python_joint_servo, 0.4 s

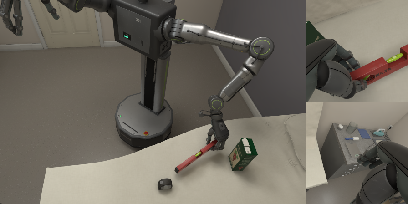R joints 117 2 41 12 -116 31, 706 85 1496, 0 0 -100, 100 0 0, 114, tips 18 -13 147, 25 124 148, 5 125 149, -15 125 145, -33 123 122. L joints -49 95 119 -159 49 -50, 319 709 854, 15 -9 -98, -38 -92 3, 16, tips 24 -45 148, 26 -80 149, 4 -78 147, -10 -36 92, -24 -43 106. Torso joints 741. Camera 992 747 1831, -55 -37 -75, -60 80 5
right.servo_j([2.042, 0.040, 0.714, 0.202, -2.025, 0.533])
right.gripper.move(0.114)
right.move_thumb(0.018, -0.013, 0.147)
right.move_index(0.025, 0.124, 0.148)
right.move_middle(0.005, 0.125, 0.149)
right.move_ring(-0.015, 0.125, 0.145)
right.move_little(-0.033, 0.123, 0.122)
left.servo_j([-0.855, 1.651, 2.082, -2.777, 0.855, -0.868])
left.gripper.move(0.016)
left.move_thumb(0.024, -0.045, 0.148)
left.move_index(0.026, -0.080, 0.149)
left.move_middle(0.004, -0.078, 0.147)
left.move_ring(-0.010, -0.036, 0.092)
left.move_little(-0.024, -0.043, 0.106)
torso.move(0.741)

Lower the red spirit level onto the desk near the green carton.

right.servo_j([2.041, 0.040, 0.715, 0.202, -2.025, 0.533])
left.servo_j([-0.722, 1.496, 2.141, -2.712, 1.202, -0.755])
left.gripper.move(0.001)
left.move_thumb(0.022, -0.072, 0.137)
left.move_index(0.026, -0.068, 0.145)
left.move_middle(0.005, -0.066, 0.142)
left.move_little(-0.023, -0.045, 0.108)
